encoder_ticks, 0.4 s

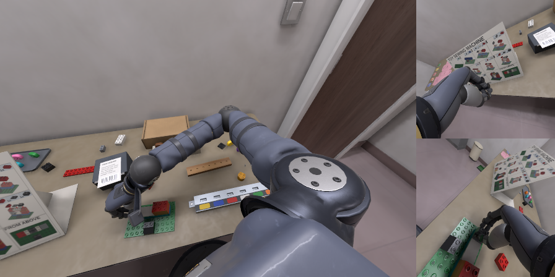R joints 72 30 -89 124 50 -60 39, 390 39 54, 0 2 -100, 50 87 2, 12, tips 15 32 124, 24 60 125, 6 58 125, -10 43 56, -22 42 51. L joints 136 93 -106 132 85 -85 40, 397 360 266, 0 0 -100, -100 0 0, 0, tips 15 -41 124, 23 -50 125, 6 -49 125, -10 -41 60, -22 -40 55. Torso joints 576. Base. Head -42 46. Camera 110 -54 549, 52 -47 -72, -67 -74 0
2862,2393,1032,3459,2613,1365,2493,12,15,32,124,24,60,125,6,58,125,-10,43,56,-22,42,51,3593,3109,841,3555,3011,1082,2498,0,15,-41,124,23,-50,125,6,-49,125,-10,-41,60,-22,-40,55,576,0,0,2048,1569,2570

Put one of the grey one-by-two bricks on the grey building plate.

2861,2393,1031,3459,2611,1366,2494,22,15,27,124,24,65,125,6,63,125,-10,43,56,-21,42,51,3594,3109,841,3556,3011,1082,2499,0,15,-43,123,23,-49,125,6,-48,124,-10,-41,59,-21,-40,54,576,0,0,2048,1570,2570
